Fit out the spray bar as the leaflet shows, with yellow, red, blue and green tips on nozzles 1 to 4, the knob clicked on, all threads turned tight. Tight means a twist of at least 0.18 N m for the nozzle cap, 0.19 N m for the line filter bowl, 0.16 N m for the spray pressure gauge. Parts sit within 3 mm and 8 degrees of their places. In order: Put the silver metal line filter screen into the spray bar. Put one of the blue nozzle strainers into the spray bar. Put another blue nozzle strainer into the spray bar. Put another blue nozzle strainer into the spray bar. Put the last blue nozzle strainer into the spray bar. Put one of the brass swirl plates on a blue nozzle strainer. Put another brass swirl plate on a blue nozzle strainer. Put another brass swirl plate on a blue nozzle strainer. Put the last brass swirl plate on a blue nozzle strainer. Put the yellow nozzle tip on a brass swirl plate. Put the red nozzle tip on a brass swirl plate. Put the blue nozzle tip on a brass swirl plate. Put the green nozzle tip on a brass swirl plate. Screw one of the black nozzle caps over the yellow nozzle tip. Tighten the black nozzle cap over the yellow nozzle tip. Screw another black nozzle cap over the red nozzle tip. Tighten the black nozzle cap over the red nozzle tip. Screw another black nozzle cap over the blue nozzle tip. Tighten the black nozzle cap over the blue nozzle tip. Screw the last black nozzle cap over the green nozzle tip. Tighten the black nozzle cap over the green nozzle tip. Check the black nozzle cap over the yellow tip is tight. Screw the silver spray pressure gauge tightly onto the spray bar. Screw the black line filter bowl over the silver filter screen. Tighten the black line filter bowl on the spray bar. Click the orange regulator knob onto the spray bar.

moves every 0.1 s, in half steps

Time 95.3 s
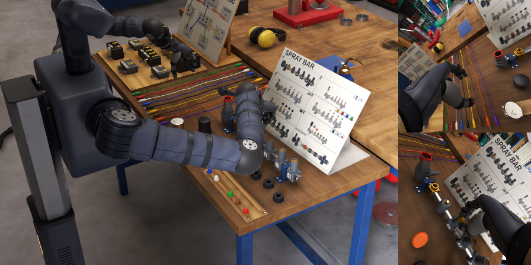C533 R537751645503600503555496584014t515530624i524560626m506559625r490542560l478540555e517708543 L472727708500600500420500440060t515491624i524416625m506415626r490460566l479461560e375681719

Rt500501500m500504501
Rt500501500
Ri500501500m500503501
Ri500502500m500502500r500500502l500500502
Rm500501499
Rm500500499
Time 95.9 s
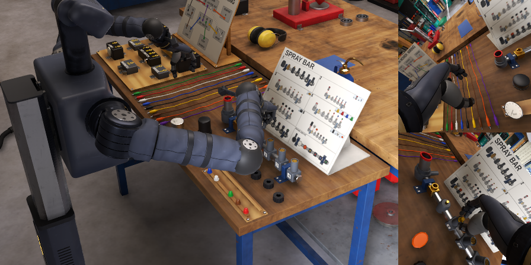C533 R537751645503600503555496584017t515531624i524562626m506563625r490542562l478540557e517708543 L472727708500600500420500440060t515491624i524416625m506415626r490460566l479461560e375681719

R500496500500502500500t500496500i500504500m500503500r500500502l500500502
R499478497500508500500
R497458490500514500500r500500502
R491458463500516500500l500499501
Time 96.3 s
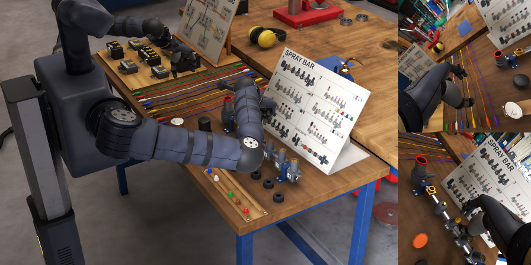C533 R537745644503600503560496580024t515527624i524566626m506566626r490541564l478540559e517706543 L473727708500600500420500440060t515491624i524416625m506415626r490460566l479461560e375681719

R485468433500516500500r500499501
R481486409500518500500l501499501
R477502395499518502500r500499501e493498409
R474514390499516502500e486500400
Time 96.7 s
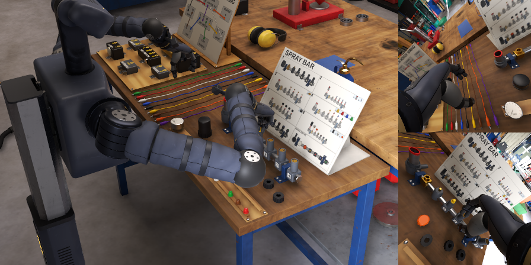C533 R532743624503600503570495571024t515527624i524566626m506566626r490540566l479539560e517705527 L473727708500600500420500440060t515491624i524416625m506415626r490460566l479461560e375681719

R474522390499516502500e478502399
R476528392499516502500e470502403
R476530392497518501500
R475532394498518499500
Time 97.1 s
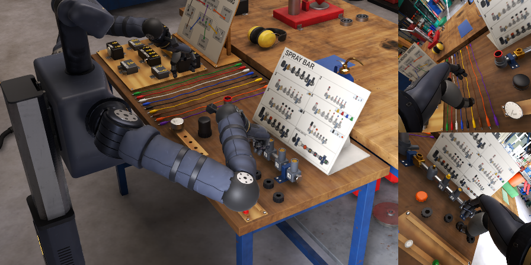C533 R527749601504600503579496561024t515527624i524566626m506566626r490540566l479539560e511705505 L473727708500600500420500440060t515491624i524416625m506415626r490460566l479461560e375681719

R475534394500516500500
R476536397499516502500
R476538397499518502500
R478542399499518502500
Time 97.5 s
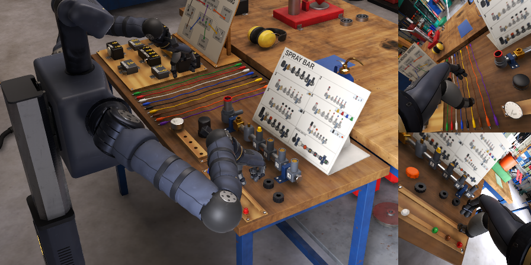C533 R523756581504600503585496552024t515527624i524566626m506566626r490540566l479539560e500703485 L472727708500600500420500440060t515491624i524416625m506415626r490460566l479461560e375681719

R477544406498516499500
R483540426
R489534452
R493522477499500502500
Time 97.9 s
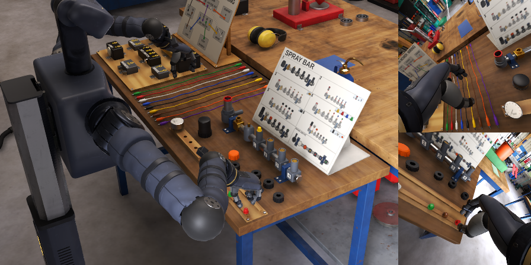C533 R519765564504600502589496546024t515527624i524566626m506566626r490540566l479539560e490697474 L472727708500600500420500440060t515491624i524416625m506415626r490460566l479461560e375681719

R498508493
hold
hold
hold
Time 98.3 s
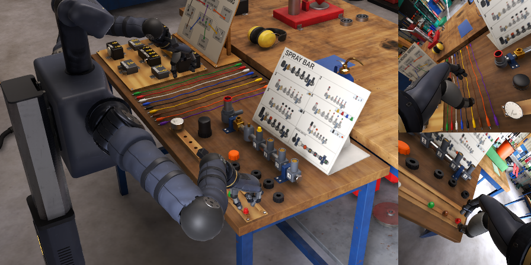C533 R519765564503600502589496546024t515527624i524566626m506566626r490540566l479539560e489697473 L472727708500600500420500440060t515491624i524416625m506415626r490460566l479461560e375681719

R500510500
R502520501
R502524501
R500520500501502498500
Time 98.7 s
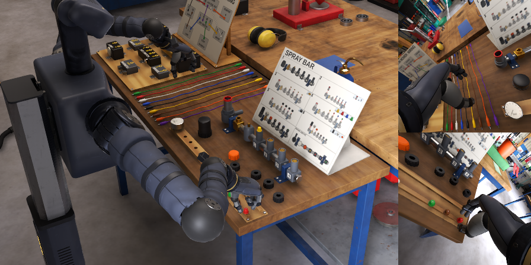C533 R519769564504600502589496546024t515527624i524566626m506566626r490540566l479539560e489698474 L473727708500600500420500440060t515491624i524416625m506415626r490460566l479461560e375681719

R498512499
hold
hold
Rt500504500i500495500m500495500
Rt500505500m500494500
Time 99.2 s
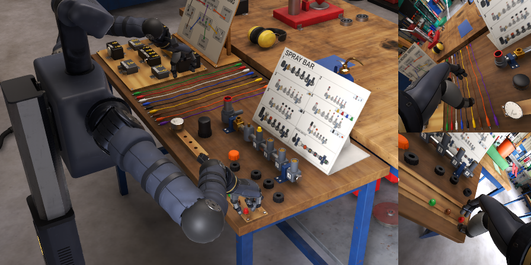C533 R519770564504600502589495545022t515528624i524565626m506565626r490540566l479539560e489699474 L472727708500600500420500440060t515491624i524416625m506415626r490460566l479461560e375681719

Rt500505500i500494500m500494500
Rt500504500i500494500m500494500
Rt500504500i500494500m500494500
Rt500504500i500494500m500494500
